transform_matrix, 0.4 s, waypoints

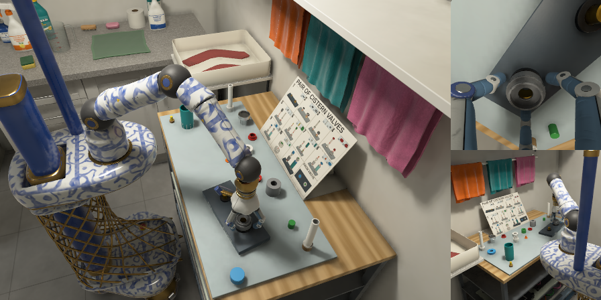R 444 -401 902, -1 0 -100, 94 33 -1, 68, tips 0 -42 147, 36 21 146, -37 21 147. Base. Camera 195 -955 1815, 23 68 -70, 95 -31 0
matrix: -0.327 0.945 -0.011 0.444 0.945 0.327 -0.005 -0.401 -0.001 -0.012 -1.000 0.902; gripper: 0.068; thumb: 0.000 -0.042 0.147; index: 0.036 0.021 0.146; middle: -0.037 0.021 0.147
base: 0.000 0.000 0.000

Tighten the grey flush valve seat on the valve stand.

matrix: -0.952 0.305 -0.011 0.443 0.306 0.952 -0.008 -0.402 0.008 -0.011 -1.000 0.903; gripper: 0.069; index: 0.036 0.022 0.146
